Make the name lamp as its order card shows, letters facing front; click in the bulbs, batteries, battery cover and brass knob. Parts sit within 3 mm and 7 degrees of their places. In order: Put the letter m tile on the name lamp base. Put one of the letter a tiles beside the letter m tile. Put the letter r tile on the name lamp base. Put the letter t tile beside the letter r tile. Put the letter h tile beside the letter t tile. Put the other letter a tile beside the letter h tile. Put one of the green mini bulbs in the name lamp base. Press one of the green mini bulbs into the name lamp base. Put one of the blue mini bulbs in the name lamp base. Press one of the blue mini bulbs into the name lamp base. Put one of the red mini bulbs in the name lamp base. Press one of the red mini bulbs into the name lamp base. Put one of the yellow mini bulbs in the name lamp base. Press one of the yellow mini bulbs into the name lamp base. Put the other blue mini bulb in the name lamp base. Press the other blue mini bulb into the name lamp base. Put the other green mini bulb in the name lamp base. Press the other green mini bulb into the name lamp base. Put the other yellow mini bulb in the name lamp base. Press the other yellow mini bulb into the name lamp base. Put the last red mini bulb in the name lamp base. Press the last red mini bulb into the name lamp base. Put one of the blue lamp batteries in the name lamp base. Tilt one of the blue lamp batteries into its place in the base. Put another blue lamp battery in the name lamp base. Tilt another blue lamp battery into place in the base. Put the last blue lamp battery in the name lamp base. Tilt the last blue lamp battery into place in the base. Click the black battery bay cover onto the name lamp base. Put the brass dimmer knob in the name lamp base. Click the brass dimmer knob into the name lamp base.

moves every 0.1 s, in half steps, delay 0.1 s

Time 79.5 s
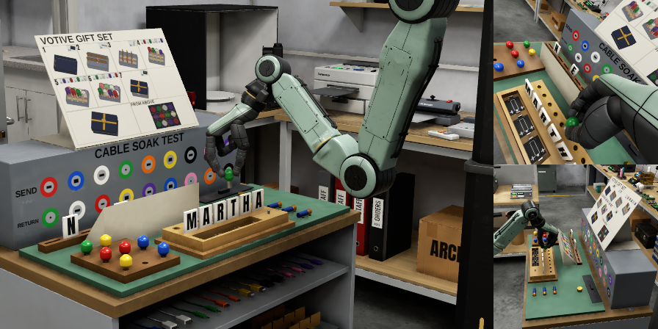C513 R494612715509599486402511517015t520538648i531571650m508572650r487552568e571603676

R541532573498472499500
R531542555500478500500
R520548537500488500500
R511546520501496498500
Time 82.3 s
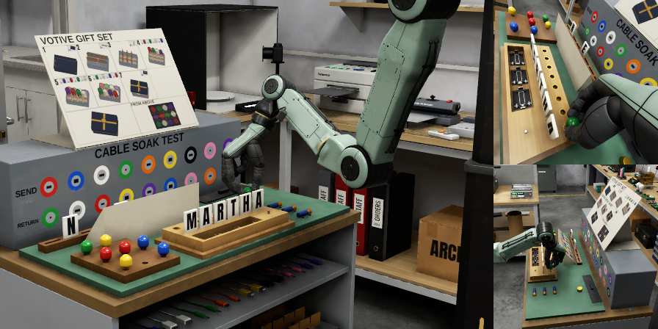C513 R504629733518598488402517493015t519538648i530571650m508572650r487552568e571601684

R500506500
hold
hold
R500498500
R502494501
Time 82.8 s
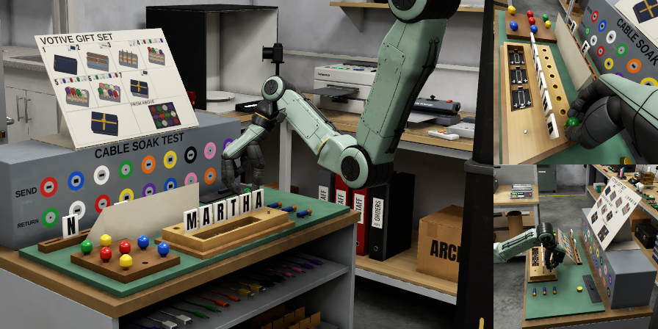C513 R504630734517598488402517493015t519538648i530571650m508572650r487552568e572601684

R504494501
R506496500
R504502499
R500506500
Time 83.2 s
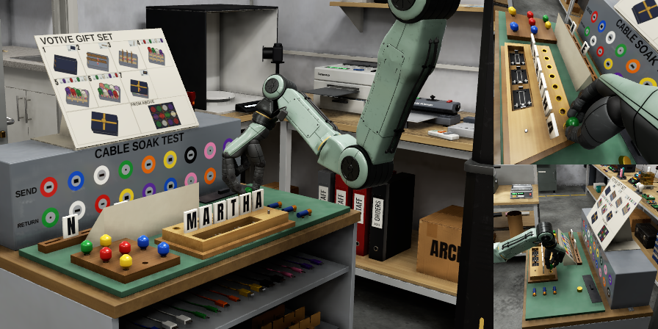C513 R505629734517598488402517493015t519538648i530571650m508572650r487552568e572601684

R500508500
R500506500
hold
hold
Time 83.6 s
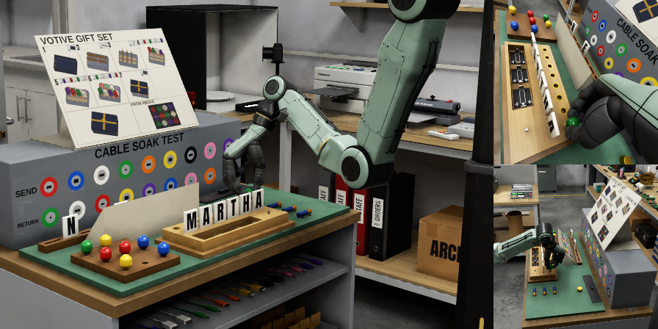C513 R505629734517598488402517493015t519537648i530571649m508572650r487552568e572601684

R501500498
R501494498
R499494498
hold
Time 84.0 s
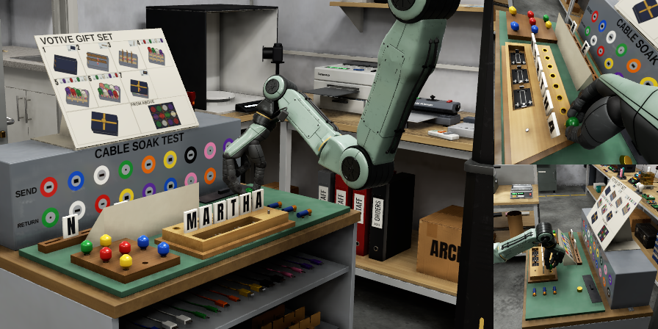C513 R505629733517598488402517493015t519537648i530571650m508572650r487552568e572601684

R499502498
R498506499
R500508500
R500506500
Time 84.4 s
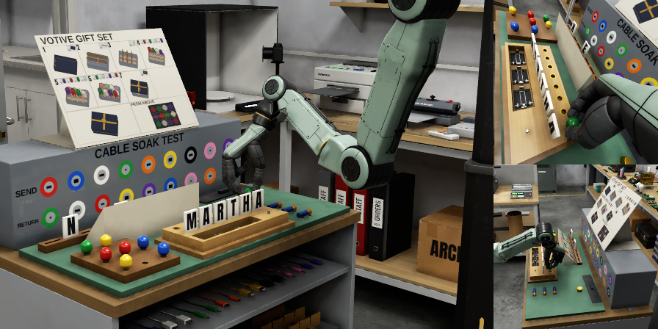C513 R505629733518598488402517493015t519537648i530571650m508572650r487552568e572601684

R500506500
hold
hold
R501498498
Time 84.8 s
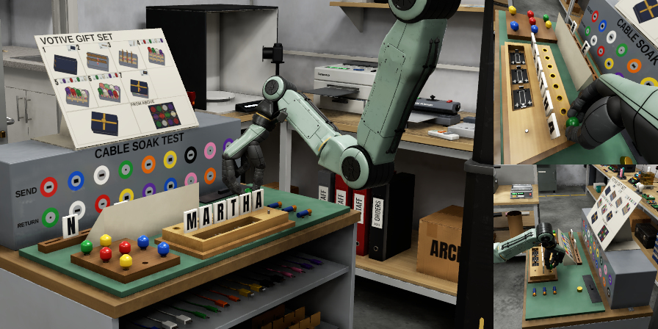C513 R505629733517598488402517493015t519537648i530571649m508572650r487552568e572601684

R501494498
R499494502
R500496506
R501502504
